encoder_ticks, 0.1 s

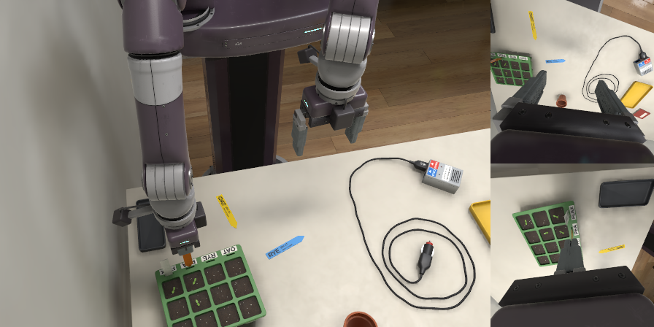R joints 15 45 29 79 -1 27 -107, 478 -300 145, 0 -1 -100, -100 -5 0, 0. L joints -29 27 17 97 0 38 29, 414 -9 284, 0 0 -100, 0 100 0, 94. Torso joints 846. Camera 866 -292 889, -58 17 -80, 29 96 0
2215,2556,2376,2948,2039,2356,836,0,1715,2359,2242,3157,2047,2482,2381,94,846

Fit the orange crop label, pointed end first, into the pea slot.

2215,2559,2376,2947,2038,2354,836,0,1716,2359,2242,3157,2047,2482,2381,94,846
